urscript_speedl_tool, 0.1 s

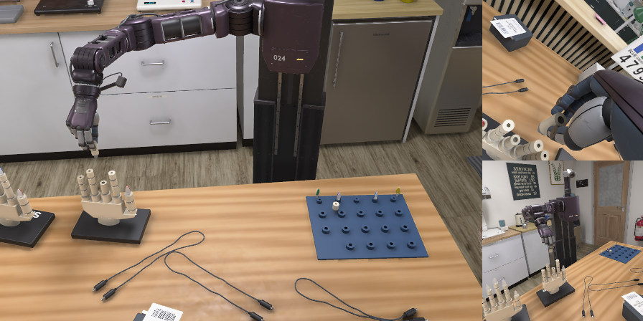R -369 718 942, 0 100 0, -15 0 -99, 10, tips 13 28 104, 19 51 105, 5 50 104, -9 36 47, -19 36 42. Base. Camera 1877, 0 63 77, 100 0 0

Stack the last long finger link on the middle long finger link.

speedl(in_tool([-0.002, -0.001, 0.069, 0.00, 0.00, 0.00]), a=5)
rq_move(255)
set_thumb([0.000, 0.000, 0.000])
set_index([0.000, 0.000, 0.000])
set_middle([0.000, 0.000, 0.000])
set_ring([0.000, 0.000, 0.000])
set_little([0.000, 0.000, 0.000])
set_base([0.000, 0.000, 0.00])
